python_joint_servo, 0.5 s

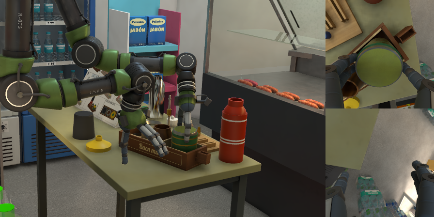R joints -17 -11 110 13 -107 59, 397 -150 116, 32 -27 -91, 71 -57 41, 126, tips 0 -75 146, 12 74 147, -12 74 147. L joints -9 17 74 39 -87 96, 563 75 108, 0 1 -100, -4 -100 -1, 83, tips 0 50 145, 12 -51 146, -12 -50 147. Torso joints 768. Base. Camera 250 -1534 666, 14 95 -28, 99 -13 5
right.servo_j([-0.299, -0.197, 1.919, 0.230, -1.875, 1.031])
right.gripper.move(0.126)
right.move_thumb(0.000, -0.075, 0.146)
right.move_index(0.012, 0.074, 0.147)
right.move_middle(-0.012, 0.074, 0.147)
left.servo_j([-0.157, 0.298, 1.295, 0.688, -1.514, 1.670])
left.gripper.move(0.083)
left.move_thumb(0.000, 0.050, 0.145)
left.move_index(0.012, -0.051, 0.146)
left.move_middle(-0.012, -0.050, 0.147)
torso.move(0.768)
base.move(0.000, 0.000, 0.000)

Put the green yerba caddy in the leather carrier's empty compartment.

right.servo_j([-0.301, -0.198, 1.921, 0.230, -1.876, 1.033])
left.servo_j([-0.156, 0.297, 1.294, 0.689, -1.514, 1.668])
left.gripper.move(0.104)
left.move_thumb(0.000, 0.062, 0.145)
left.move_index(0.012, -0.060, 0.147)
left.move_middle(-0.012, -0.059, 0.147)
